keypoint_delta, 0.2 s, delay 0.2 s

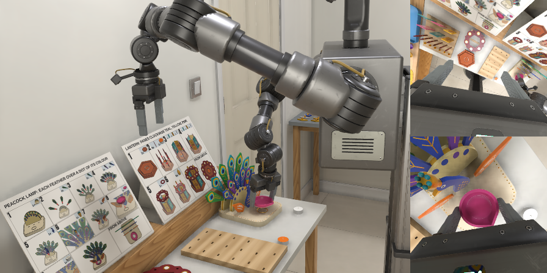R 172 762 1591, -13 96 23, 88 1 48, 81. L -169 326 1201, 0 100 0, 27 0 96, 110. Base. Camera 1571, -2 29 96, 100 6 0

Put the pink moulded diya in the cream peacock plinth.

R499509499510501506493499496 L500500500 B500500500
